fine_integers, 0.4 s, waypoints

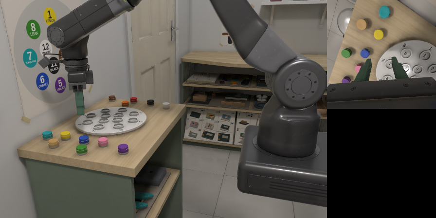R 652 59 94, 2 2 -100, 56 -83 0, 46. Base. Camera 136 750 383, 32 -89 -34, -94 -33 -3
65166,5907,9446,-29965,-9095,-361,4551,0,0,0

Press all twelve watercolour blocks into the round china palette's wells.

69459,9049,5831,-29973,-9112,-532,4551,-8,5,2
